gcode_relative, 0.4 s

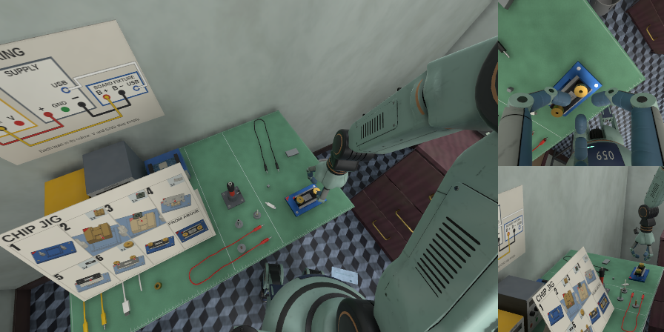R 338 13 82, 0 0 -100, -65 -76 0, 34, tips 0 -25 133, 22 13 132, -22 12 133. Base. Camera 38 219 709, 49 7 -87, 13 -99 0

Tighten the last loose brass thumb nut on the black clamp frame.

G91 G1 X0.1 Y0.1 Z4.1 A0.0 B0.0 C0.0 S41.3
M100 (thumb) 0.0 -6.1 0.0
M100 (index) 4.4 1.3 0.0
M100 (middle) -5.0 3.1 -0.1
